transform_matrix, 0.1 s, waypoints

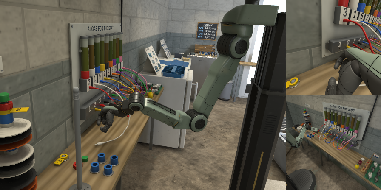R 671 223 873, 44 25 -86, 61 -79 8, 18, tips 22 30 128, 23 82 130, 8 53 89, -13 48 80. Camera 252 1183 1400, 20 -93 -31, -97 -23 5
matrix: 0.655 0.613 0.442 0.671 0.564 -0.786 0.254 0.223 0.503 0.083 -0.861 0.873; gripper: 0.018; thumb: 0.022 0.030 0.128; index: 0.023 0.082 0.130; middle: 0.008 0.053 0.089; ring: -0.013 0.048 0.080

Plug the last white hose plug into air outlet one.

matrix: 0.606 0.697 0.383 0.672 0.606 -0.717 0.345 0.216 0.515 0.023 -0.857 0.822; thumb: 0.022 0.030 0.129; ring: -0.014 0.048 0.079
